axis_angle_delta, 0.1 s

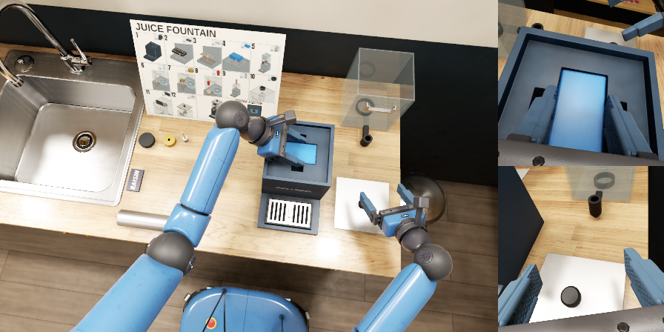R 553 -336 110, 77 28 -57, 34 -94 0, 94. L 622 -101 174, -1 -74 -68, -100 0 1, 54. Base. Camera 299 -33 992, 31 6 -95, 13 -99 -2

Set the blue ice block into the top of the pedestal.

right position: 0.0 0.0 0.0
left position: 0.0 0.0 0.0; rotation: -0.33 0.94 -0.08 0.1; gripper: 6.9
base: 0.0 0.0 0.0
